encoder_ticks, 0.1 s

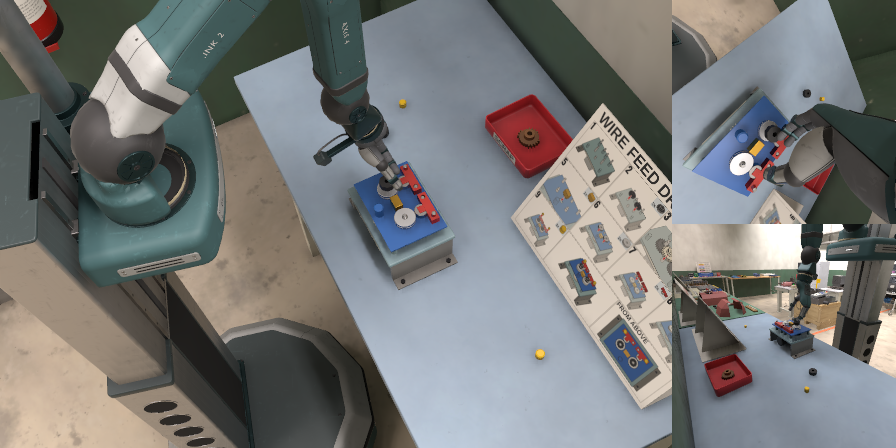R joints -23 52 129 -19 -81, 419 117 1018, 37 -49 -79, -2 85 -53, 44, tips 15 17 125, 24 76 126, 6 76 125. Torso joints 937. Base. Camera 315 -617 2138, -1 51 -86, 98 -18 -12
1790,2635,3517,1832,1131,44,15,17,125,24,76,126,6,76,125,937,0,0,2048

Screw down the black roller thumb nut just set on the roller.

1779,2633,3484,1943,830,45,15,16,125,24,76,126,6,76,125,937,0,0,2048
